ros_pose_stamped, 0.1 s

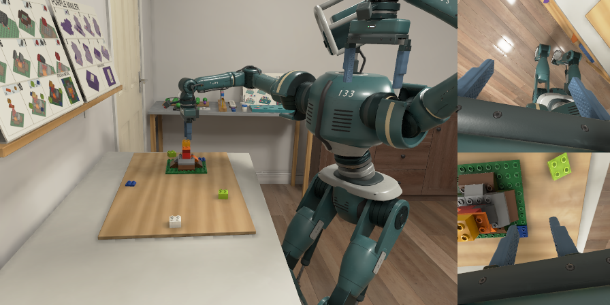R 299 -575 918, 0 0 -100, -34 -94 0, 45. L 325 273 1236, 0 0 -100, 0 -100 0, 110. Base. Camera 1038 750 1310, -56 -78 -29, -82 58 3
right_pose: {position: {x: 0.2985, y: -0.5754, z: 0.9182}, orientation: {x: -0.985, y: 0.171, z: -0.001, w: 0.002}}
right_gripper: {position: 0.0454}
left_pose: {position: {x: 0.3249, y: 0.2731, z: 1.2361}, orientation: {x: 1.000, y: 0.000, z: 0.000, w: 0.000}}
left_gripper: {position: 0.1100}
base: {forward: 0.0000, left: 0.0000, turn_left: 0.000}

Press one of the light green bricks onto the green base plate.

right_pose: {position: {x: 0.3251, y: -0.6259, z: 0.8830}, orientation: {x: -0.995, y: 0.099, z: -0.001, w: 0.000}}
left_pose: {position: {x: 0.3252, y: 0.2728, z: 1.2361}, orientation: {x: 1.000, y: 0.000, z: 0.000, w: 0.000}}
